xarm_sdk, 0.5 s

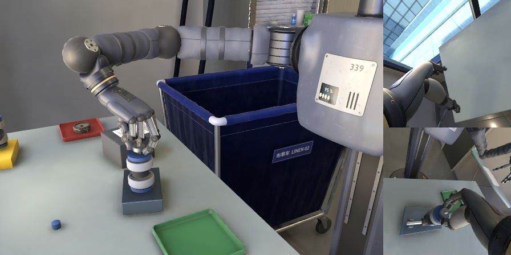R 525 -190 147, 0 1 -100, -63 78 1, 27, tips 15 26 125, 24 67 126, 6 68 125, -10 40 66, -21 39 59. L 467 362 229, 0 0 -100, -100 0 0, 96, tips 15 12 123, 21 -106 124, 4 -106 125, -13 -107 122, -28 -104 102. Base. Camera 764 430 465, -48 -79 -39, -85 52 -1
right.set_servo_cartesian([525.3, -190.0, 146.5, 179.4, 0.2, -141.1])
right.set_gripper_position(239)
right.move_thumb(15.2, 25.7, 124.7)
right.move_index(23.7, 67.4, 125.7)
right.move_middle(6.3, 67.8, 125.3)
right.move_ring(-9.8, 39.9, 65.7)
right.move_little(-21.1, 38.8, 59.2)
left.set_servo_cartesian([466.8, 362.3, 229.2, 180.0, 0.0, -90.0])
left.set_gripper_position(850)
left.move_thumb(15.0, 12.0, 123.1)
left.move_index(21.1, -105.7, 124.2)
left.move_middle(4.0, -106.2, 125.3)
left.move_ring(-12.6, -106.9, 121.5)
left.move_little(-28.2, -104.4, 102.2)
base.move(0.0, 0.0, 0.0)

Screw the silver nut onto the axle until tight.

right.set_servo_cartesian([525.4, -190.9, 146.7, 180.0, -0.1, -137.6])
right.set_gripper_position(169)
right.move_thumb(15.1, 30.7, 124.7)
right.move_index(23.7, 62.4, 125.7)
right.move_middle(6.3, 63.8, 125.3)
right.move_ring(-9.8, 40.0, 66.1)
right.move_little(-20.8, 38.7, 59.2)
left.set_servo_cartesian([466.2, 362.5, 229.0, 180.0, 0.0, -90.0])
base.move(0.1, 0.0, 0.0)
